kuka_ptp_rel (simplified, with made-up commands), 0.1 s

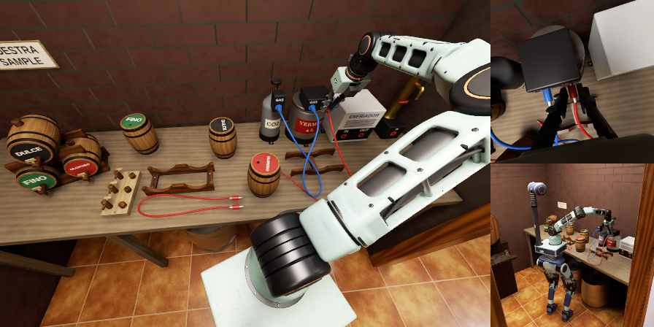R joints -84 -53 -111 83 -48 57 -4, 436 -493 240, 34 -12 -93, -35 -94 -1, 24. Torso joints 370. Base. Head -26 52. Camera -11 102 700, 56 -27 -78, -44 -90 0

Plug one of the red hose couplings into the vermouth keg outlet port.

PTP_REL {A1 1.69, A2 0.53, A3 0.37, A4 2.17, A5 0.02, A6 -0.98, A7 0.11}
GRIP(31.4)
